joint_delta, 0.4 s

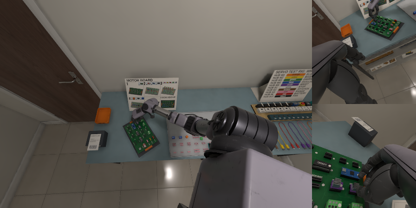R joints 4 19 79 60 -57 -57, 475 -301 67, 8 17 -98, 75 63 17, 10, tips 15 34 123, 22 66 126, 5 53 122, -12 42 57, -28 40 52. L joints 4 47 139 74 -100 -6, 346 280 370, -23 8 -97, -55 81 20, 96, tips 15 12 123, 26 -105 124, 5 -106 125, -16 -106 122, -40 -102 103. Torso joints 660. Base. Head -64 60. Camera 189 -60 936, 22 -45 -87, -90 -44 0

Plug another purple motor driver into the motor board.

R495504516497494513507t500497501i500498499m500510503r500498509l500498507 L500500500500500500500t500500500 B500500500
